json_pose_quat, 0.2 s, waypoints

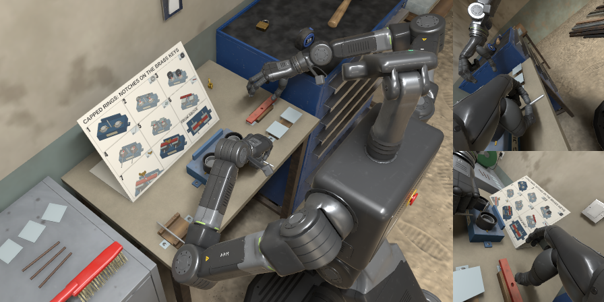R 454 -232 121, 27 30 -91, 61 68 41, 68, tips 15 5 125, 24 88 126, 6 89 125, -10 40 66, -22 39 60. L 321 -59 51, -1 -20 -98, -5 98 -20, 0, tips 18 -37 106, 19 -53 108, 7 -44 66, -10 -42 59, -21 -40 54. Base. Camera -118 660 1157, 39 -48 -78, -77 -63 0
{"right": {"position": [0.454, -0.232, 0.121], "rotation": [0.074, 0.348, 0.914, 0.194], "gripper": 0.068, "thumb": [0.015, 0.005, 0.125], "index": [0.024, 0.088, 0.126], "middle": [0.006, 0.089, 0.125], "ring": [-0.010, 0.040, 0.066], "little": [-0.022, 0.039, 0.060]}, "left": {"position": [0.321, -0.059, 0.051], "rotation": [0.007, 0.023, -0.995, 0.098], "gripper": 0.000, "thumb": [0.018, -0.037, 0.106], "index": [0.019, -0.053, 0.108], "middle": [0.007, -0.044, 0.066], "ring": [-0.010, -0.042, 0.059], "little": [-0.021, -0.040, 0.054]}, "base": [0.000, 0.000, 0.000]}

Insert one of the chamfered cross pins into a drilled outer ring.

{"right": {"rotation": [0.074, 0.349, 0.915, 0.191], "middle": [0.006, 0.088, 0.125], "ring": [-0.010, 0.040, 0.065], "little": [-0.021, 0.040, 0.059]}, "left": {"position": [0.322, -0.059, 0.051], "rotation": [0.018, -0.004, -0.993, 0.119], "thumb": [0.018, -0.039, 0.105], "index": [0.020, -0.050, 0.106], "little": [-0.021, -0.041, 0.053]}}
